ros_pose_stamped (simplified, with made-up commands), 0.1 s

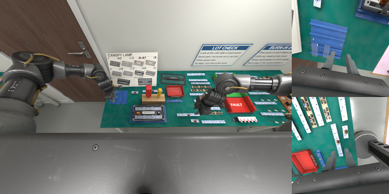R 355 -351 142, 0 0 -100, -100 -1 0, 27. L 483 255 89, 0 0 -100, -100 1 0, 34. Base. Camera 115 0 782, 48 0 -88, 0 -100 0
right_pose: {position: {x: 0.3551, y: -0.3508, z: 0.1418}, orientation: {x: -0.710, y: 0.704, z: -0.003, w: 0.000}}
right_gripper: {position: 0.0273}
left_pose: {position: {x: 0.4835, y: 0.2555, z: 0.0885}, orientation: {x: 0.705, y: -0.710, z: 0.001, w: 0.002}}
left_gripper: {position: 0.0341}
base: {forward: 0.0000, left: 0.0000, turn_left: 0.000}

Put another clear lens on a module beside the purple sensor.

right_pose: {position: {x: 0.3552, y: -0.3509, z: 0.1417}, orientation: {x: -0.710, y: 0.704, z: -0.002, w: 0.000}}
left_pose: {position: {x: 0.5253, y: 0.2779, z: 0.0885}, orientation: {x: 0.705, y: -0.709, z: 0.001, w: 0.001}}
